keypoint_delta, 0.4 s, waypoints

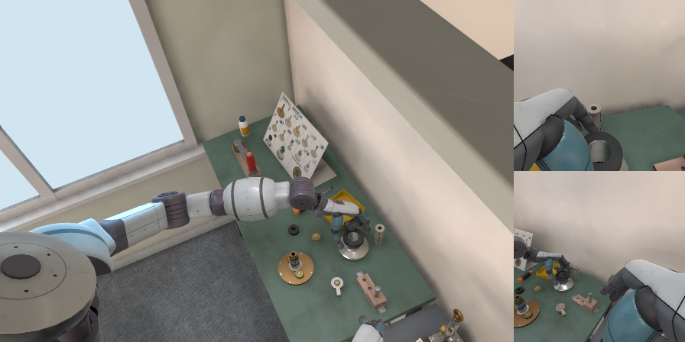R 51 1122 369, -30 88 37, 78 0 63, 119, tips 21 -14 152, 30 130 154, 6 130 155. L 130 1363 793, 20 87 -46, -91 0 -41, 55, tips 22 -6 153, 21 -108 154, 9 -55 93. Camera 1438, -11 77 63, 99 15 0

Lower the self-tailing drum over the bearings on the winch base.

Rt500500500 L500500500510500505490500496t500493498i501509491m500500500
